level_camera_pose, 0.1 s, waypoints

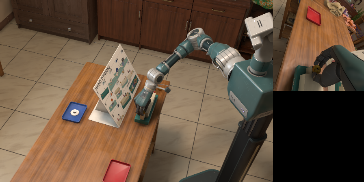R 117 1392 1247, 0 100 1, -63 1 -78, 18, tips 15 29 124, 23 62 125, 6 62 124, -10 41 57, -21 40 52. Base. Camera 1481, 4 70 71, 100 -6 0
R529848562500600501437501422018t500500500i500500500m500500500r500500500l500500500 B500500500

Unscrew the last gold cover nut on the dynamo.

R529848562500600502475501403003t500511497i500497499m500496499r500500499
